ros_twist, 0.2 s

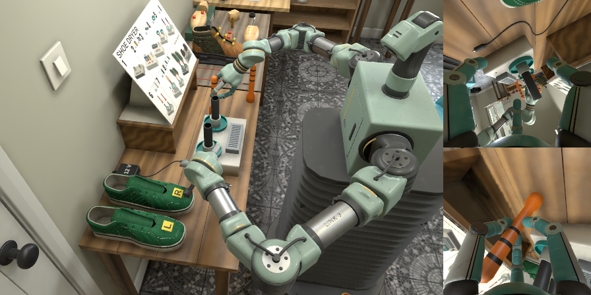R 555 -299 107, 58 7 -81, -50 82 -29, 22, tips 0 -18 147, 16 10 147, -18 10 147. L 518 99 139, 12 -70 -71, 99 13 4, 111, tips 0 64 147, 55 -32 147, -55 -32 147. Base. Camera 369 772 951, 10 -67 -73, -99 -15 1

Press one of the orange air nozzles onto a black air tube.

right_twist: {linear: {x: 0.000, y: -0.002, z: 0.029}, angular: {x: 0.00, y: 0.00, z: 0.00}}
right_gripper: {position: 0.004}
right_thumb: {thumb_x: 0.000, thumb_y: 0.020, thumb_z: -0.013}
right_index: {index_x: -0.024, index_y: -0.016, index_z: -0.022}
right_middle: {middle_x: 0.023, middle_y: -0.019, middle_z: -0.019}
left_twist: {linear: {x: 0.000, y: 0.000, z: 0.000}, angular: {x: 0.00, y: 0.00, z: 0.00}}
left_gripper: {position: 0.111}
left_thumb: {thumb_x: 0.000, thumb_y: 0.000, thumb_z: 0.000}
left_index: {index_x: 0.000, index_y: 0.000, index_z: 0.000}
left_middle: {middle_x: 0.000, middle_y: 0.000, middle_z: 0.000}
cmd_vel: {linear: {x: 0.000, y: 0.000}, angular: {z: 0.00}}
